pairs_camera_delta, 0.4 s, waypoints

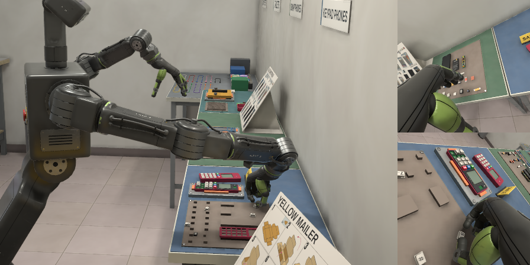R 173 220 1658, -3 97 24, -42 -23 88, 7, tips 18 31 106, 18 63 108, 6 43 74, -10 40 66, -22 39 59. L -110 -145 2040, -3 97 24, -95 5 -31, 96, tips 15 12 123, 21 -106 124, 4 -106 125, -13 -107 122, -28 -104 102. Base. Camera 1505, 3 -97 -24

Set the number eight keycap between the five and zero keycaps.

R: position x=+0 y=+6 z=+1 rotation rx=-0.1 ry=+0.5 rz=-0.2 grip=+1 thumb thumb_x=+0 thumb_y=+0 thumb_z=+0 index index_x=+0 index_y=+0 index_z=+0 middle middle_x=+0 middle_y=+0 middle_z=+0 ring ring_x=+0 ring_y=+0 ring_z=+0 little little_x=+0 little_y=-1 little_z=-1 | L: position x=+0 y=+0 z=+0 rotation rx=+0.0 ry=+0.0 rz=+0.0 | base forward=+0 left=+0 turn_left=+0.0
